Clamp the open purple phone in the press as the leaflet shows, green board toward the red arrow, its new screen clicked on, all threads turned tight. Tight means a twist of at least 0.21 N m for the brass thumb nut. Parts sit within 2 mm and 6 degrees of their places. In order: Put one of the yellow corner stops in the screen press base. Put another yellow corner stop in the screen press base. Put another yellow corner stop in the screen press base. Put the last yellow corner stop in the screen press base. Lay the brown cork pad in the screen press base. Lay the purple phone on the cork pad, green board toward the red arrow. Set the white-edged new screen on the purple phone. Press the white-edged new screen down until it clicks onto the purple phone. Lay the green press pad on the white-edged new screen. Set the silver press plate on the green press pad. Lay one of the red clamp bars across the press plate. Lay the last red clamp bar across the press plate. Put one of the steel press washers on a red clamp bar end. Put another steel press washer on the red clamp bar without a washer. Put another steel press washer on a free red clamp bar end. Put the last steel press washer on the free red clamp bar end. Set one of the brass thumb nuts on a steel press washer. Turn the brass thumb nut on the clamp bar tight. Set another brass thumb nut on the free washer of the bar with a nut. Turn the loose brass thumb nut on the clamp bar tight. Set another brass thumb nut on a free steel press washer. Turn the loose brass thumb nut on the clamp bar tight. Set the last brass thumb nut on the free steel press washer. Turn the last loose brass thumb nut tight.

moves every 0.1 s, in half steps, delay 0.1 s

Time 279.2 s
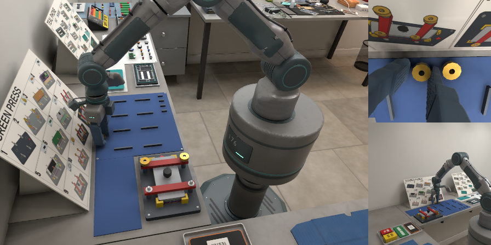C540 R441665421500600504508496600032e515543437

hold
hold
hold
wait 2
R502486497
R506472492500498500500
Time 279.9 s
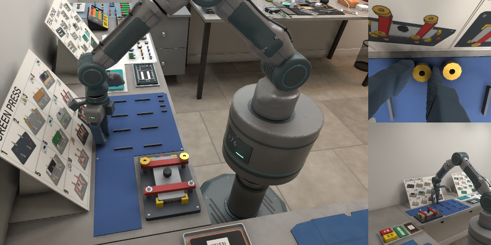C540 R442665421501600504508496600026e515543437

R514446483500496500500
R524430473500492500500
R536428454500488500500
R548442439500486500500
R559464422500484500500
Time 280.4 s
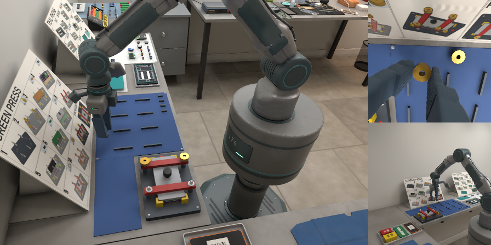C540 R447651414500600504502496600026e522536436

R566482412500480500500
R571494406498478499500
R571496406498478499500
R573496407498478499500
R574496406498478499500
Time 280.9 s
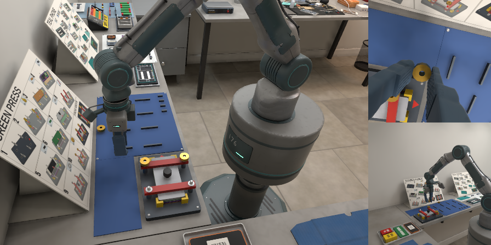C540 R464648391499600504484495599026e533530427

R574498406498478499500
R569498406498478499500
R560502420498482499500
R551506436498486499500
R533508458498490499500
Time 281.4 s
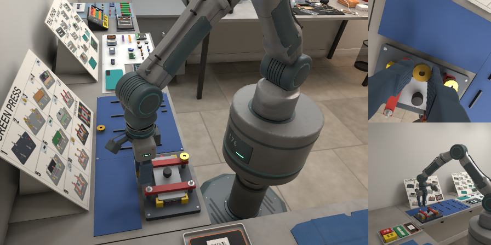C540 R482648368499600504466495594026e542529417

R517506478498494499500
R507502495
hold
hold
hold
hold
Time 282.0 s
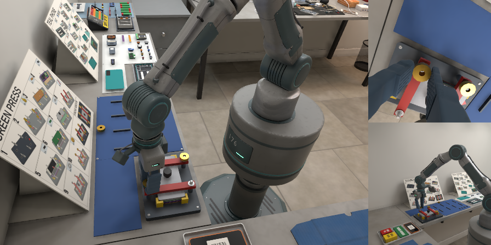C540 R485650364499600504463496593026e543529414

hold
R500498503
R499498504
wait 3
R503500502
R504502501502500501500
R504504501
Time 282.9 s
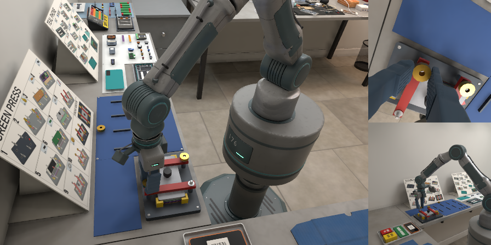C540 R485650364499600504463496593026e543529414

R503506500
R502508501
R500508503
hold
hold
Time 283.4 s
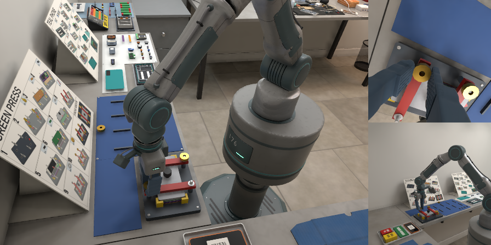C540 R486652364499600504463495593025e542530413

R508500503500548500492
R513500503500598500500
R514500498500624500500
R514500496498626499500
R512500491498626499500
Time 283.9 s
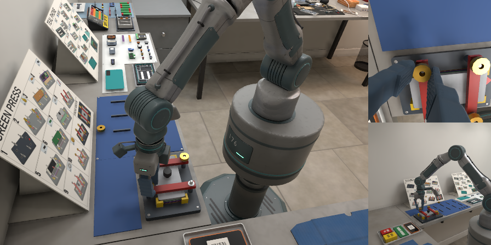C540 R488652363501600505527495596025e543530413

R510500490498626499500
R507500488498626499500
R503500487498626499500
R500500487498626499500
R497500488498626499500
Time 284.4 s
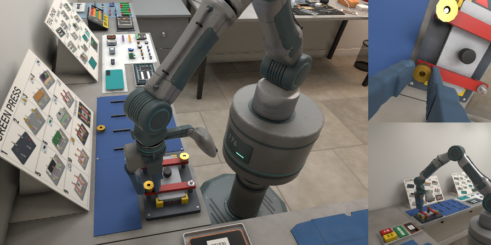C540 R489652360504600501598496518025e542531412

R493500489497626500500
R489500491497626500500
R488500493497626500500
R485500496497626500500
R484500500497626500500
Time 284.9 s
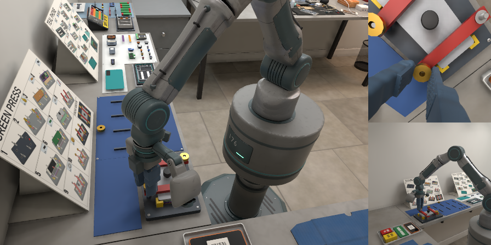C540 R487652357502600497560496420025e542531412

R485500503499626502500
R485500506499626502500
R485500509499626502500
R487500513499626502500
R490500515499626502500
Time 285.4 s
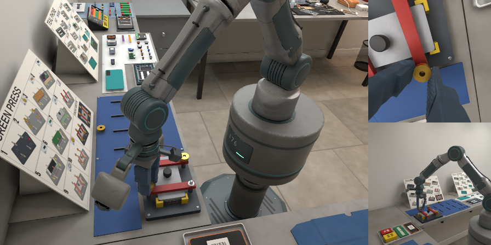C540 R484652358498600496455496411025e541531412

R494500518500626500500
R496500518500626500500
R501500518502626501500
R502500517502618501500
R503500512500576500500
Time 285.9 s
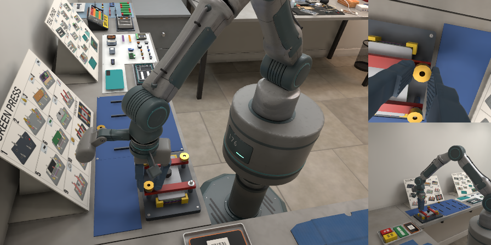C540 R483652362495600500400495501025e542531413

R501500508500532500500
hold
R499500504
R499500504502500501510
R499500504502500501508
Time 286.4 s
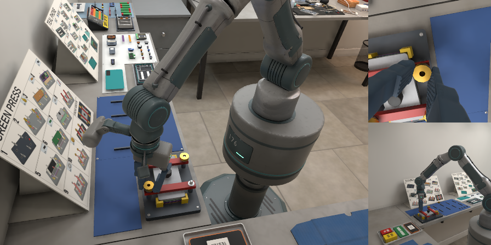C540 R483652362496600501403496524025e542530413

hold
R500500503500500500500
R502496501500496500500
R498496499500474500500
R494496495500448500500
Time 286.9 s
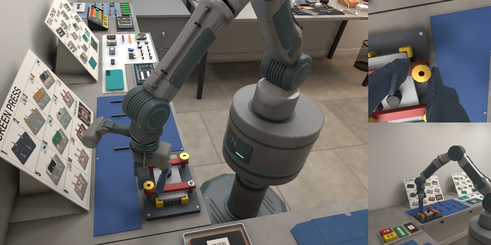C540 R483653362495600501402495522033e542531413

R495498491500418500500
R497498488500394500500
R502496484500382500500
R505496484498380499500
R510498487498382499500
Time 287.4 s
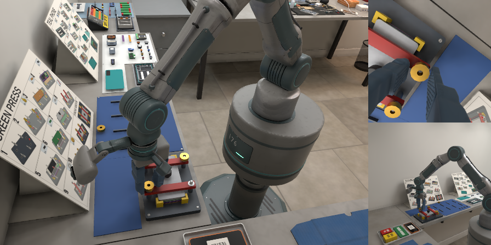C540 R482652359496600498419496442033e541531412

R512498491497382500500
R516498492499380502500
R517496495500380500500
R517498498500382500500
R517498501498382499500
